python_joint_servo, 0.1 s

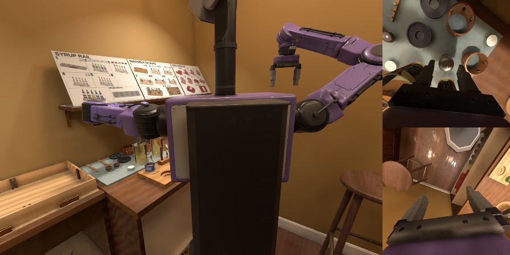R joints 163 60 56 101 13 -152 103, 379 -313 424, 0 0 -100, 0 100 0, 94. L joints 107 71 68 93 -65 -103 -50, 519 466 107, 5 20 -98, 97 -23 0, 56. Torso joints 756. Base. Camera -479 62 428, 97 8 -23, 7 -100 -4
right.servo_j([2.846, 1.041, 0.973, 1.767, 0.227, -2.658, 1.800])
right.gripper.move(0.094)
left.servo_j([1.863, 1.247, 1.188, 1.624, -1.132, -1.797, -0.872])
left.gripper.move(0.056)
torso.move(0.756)
base.move(0.000, 0.000, 0.000)

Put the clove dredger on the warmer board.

right.servo_j([2.845, 1.041, 0.974, 1.766, 0.227, -2.658, 1.799])
left.servo_j([1.836, 1.242, 1.177, 1.612, -1.162, -1.748, -0.893])
